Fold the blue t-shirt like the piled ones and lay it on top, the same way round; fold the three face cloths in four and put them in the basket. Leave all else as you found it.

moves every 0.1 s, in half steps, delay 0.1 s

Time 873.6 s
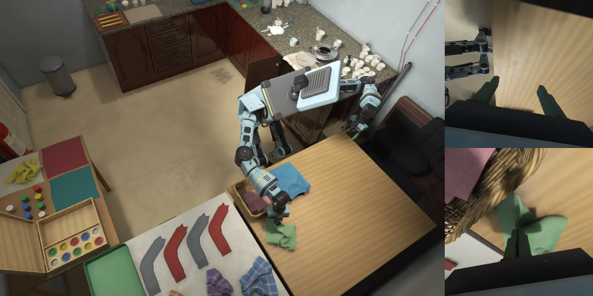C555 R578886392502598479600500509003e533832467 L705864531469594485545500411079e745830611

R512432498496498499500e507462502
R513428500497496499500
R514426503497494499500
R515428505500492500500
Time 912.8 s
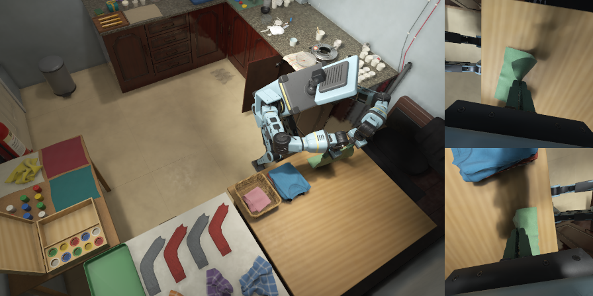C555 R658861484494599512456487589004e585817480 L698859503494599511544512411004e747816560

R516530467 L517532466
R515530465 L517530466
R517530466 L517530466
R517530466 L517530466
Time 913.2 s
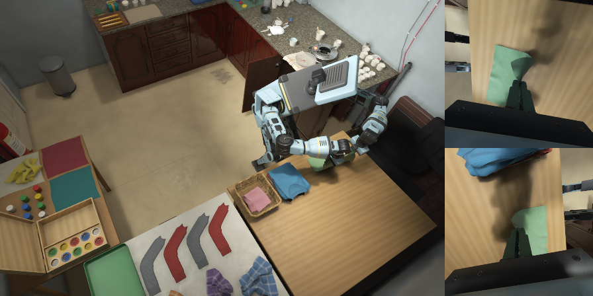C555 R662867476494599513456486589004e589821480 L702866496493599512544514411004e744820557

R517530466 L517530466
R517530464 L517528466
R517530464 L517528466
R517526464 L519528463e479510484
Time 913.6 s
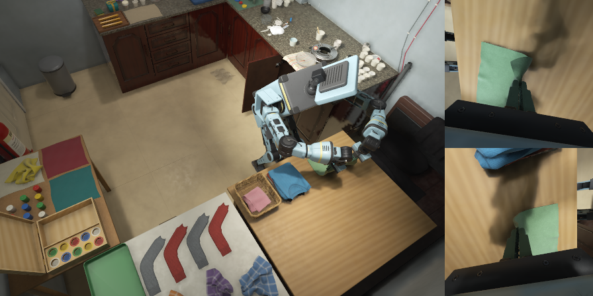C555 R665874469494599512456486589004e594825481 L705872489493599512544514411004e741824553

R517524464497500499500e525506506 L519526463499500498500e476504481
R517524466e521506505 L517522466497500497500e477510485
R516520467497500497500e523506504 L516518469495500498500e483510487
R515520471 L515518471
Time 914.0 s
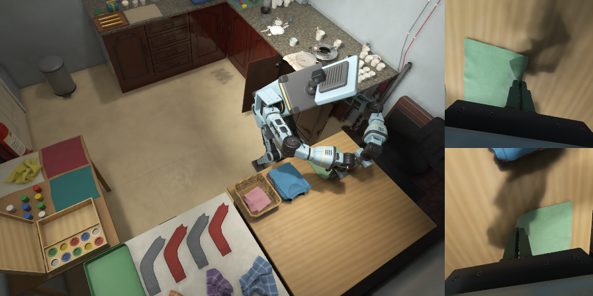C555 R669879461495599511456488589004e599827482 L709878481494599510544512411004e736826549

R514514474496500499500 L514514474497500499500
R511514479496500499500 L511514479497500497500
R508510480 L508510482
R505508485 L508508486
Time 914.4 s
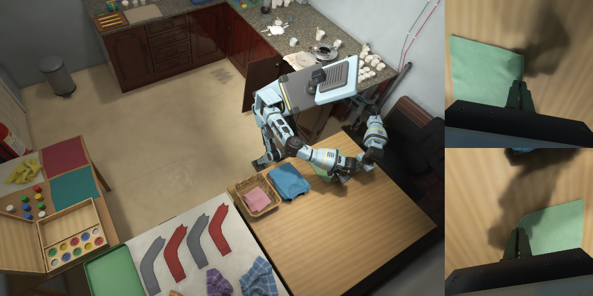C555 R672882456496600509456490589004e604829483 L712881476495600508544509411004e733828547

R505506490499500498500 L507506489
hold
R499500498
hold
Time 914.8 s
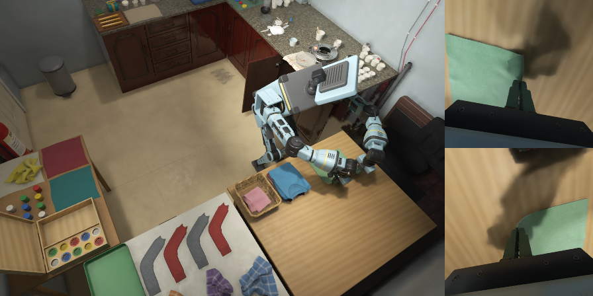C555 R673883454497600508456491589004e606830483 L713882474496600508544509411004e730829545

hold
R499496503498500501500 L499496503497498499500
R496490508 L496490508
R492486514496500499500 L493486515495500498500
R490482519493500498500 L490484519495500498500
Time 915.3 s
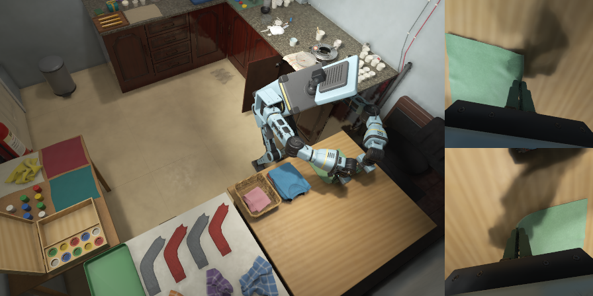C555 R672882455497600507456492589004e605829483 L713881474496600507545508411004e732828546

R487480524492500496500 L489480523494500496500
R485480529492498496500 L487478528492500495500
R482482532492498496500 L484482533492500496500
R481484535492500496500e462482495 L483486536492500496500e530478523
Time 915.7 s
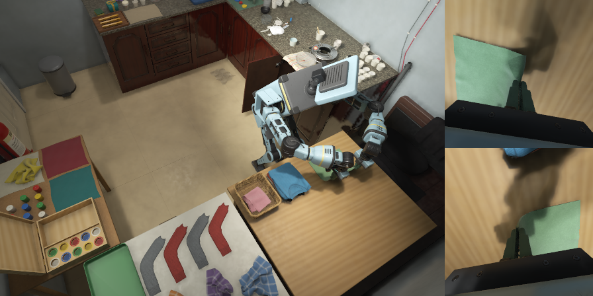C555 R670878460499600502455498590004e597826481 L710877479499600501545501411004e738826551

R481488537493500498500 L481486537492500496500e525478523
R480490539493500498500 L480488539495500498500
R480494539493500498500 L480492539495500498500
R480494537495500498500 L482496538494500496500
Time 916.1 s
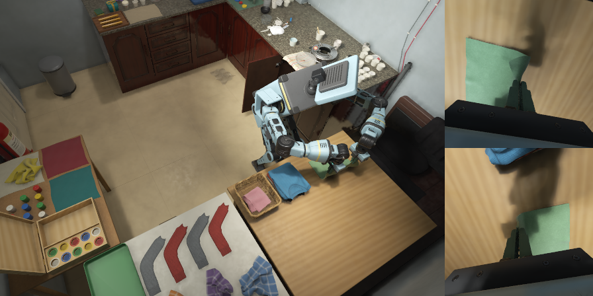C555 R666876468501600496455504589004e589823480 L706874488502600496545496411004e744822556

R480500537495500498500 L482502538494500496500
R481508537495500498500 L480508539495500498500
R481516537493500498500 L482514538495500498500
R481520537493500498500 L483520536495500498500
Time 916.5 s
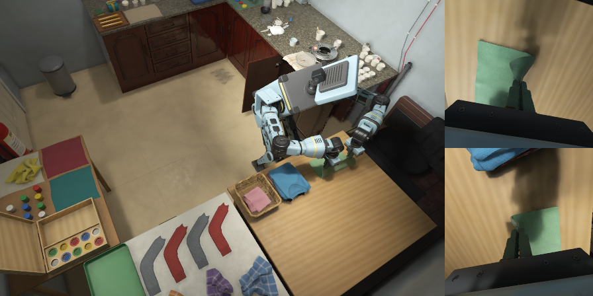C555 R662876476504600492456509589004e583823479 L702874496504600492545491411004e749821560

R483522534495500498500e480500499 L483522534495500498500e511500513
R484524533495500498500 L483524534495500498500
R484524531495500498500 L484524533495500498500
R485526529 L486526531
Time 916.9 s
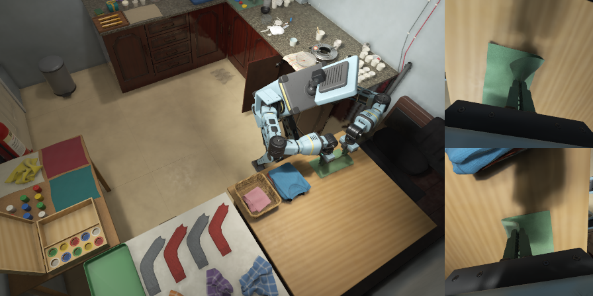C555 R658880484506599488456514589004e579824479 L698879504506599488544486411004e751822563

R485528529497500499500 L487528528497500499500
R486528526 L488528526497500499500
R489524521497500499500 L489524521497500499500
R491522516 L492522518497500499500
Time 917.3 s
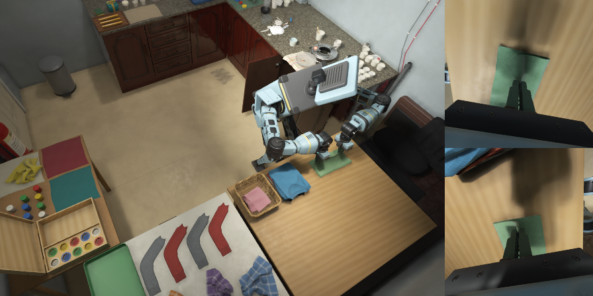C555 R655886490507599486456516588004e577826479 L695885510507599485544484412004e753825564

R494518513 L496518512
R496512508498500501500 L497512510
R497506503 L499506504499500498500
hold
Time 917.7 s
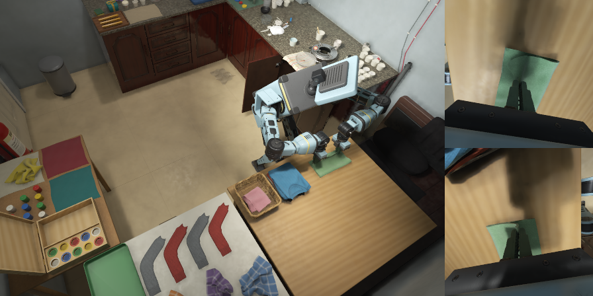C555 R653890493507599485456517588004e576828478 L693889513507599485544483412004e753827564

R500500500
hold
R500500500 L500500500
R499506503 L499504503
R498510505499500498500 L498508505
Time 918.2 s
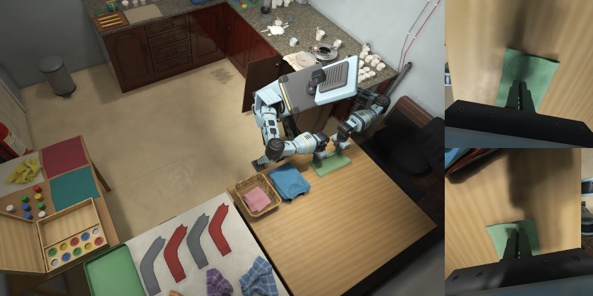C555 R653890493507599484456517588004e577828478 L693889513508598484544482412004e753827564

R497514510 L496512508
R495514510 L495514510
R497514510 L495514510e500500500
R498512507 L496512508500502500500
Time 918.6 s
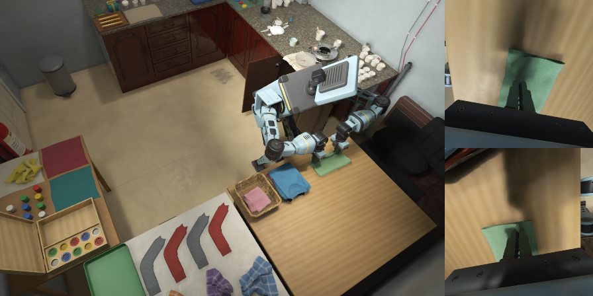C555 R652893495508598484456517588004e576830478 L692891515508598484544482412004e753828564

R498508505500502500500
L501504502
hold
L500500500
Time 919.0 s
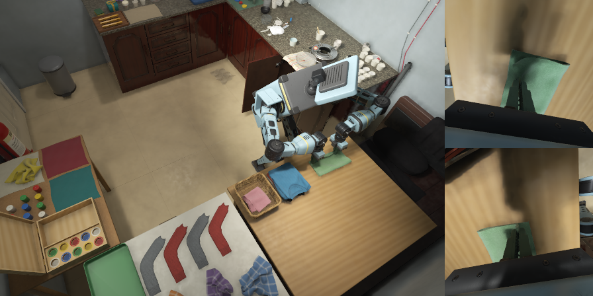C555 R652895496508598484457517588004e577831478 L692893516508598485543483412004e753828564

R500500500499500498513 L500500500498500501513
R497500503 L498500505
R495502510500500500523 L495502510500500500520
R494502513 L494502513
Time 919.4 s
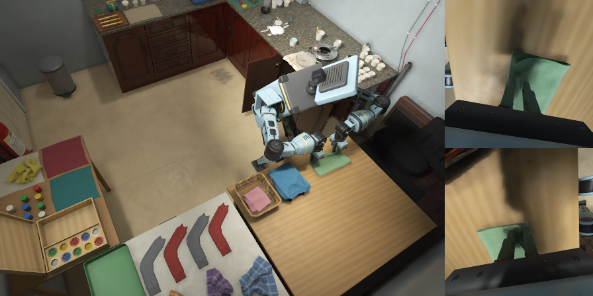C555 R652895497508598484457518588024e576831478 L692893517507598484544482412024e753828565

R494504513500500500513 L494502513500500500513
R494504513 L494502513
R494502513 L493502511
L496502508
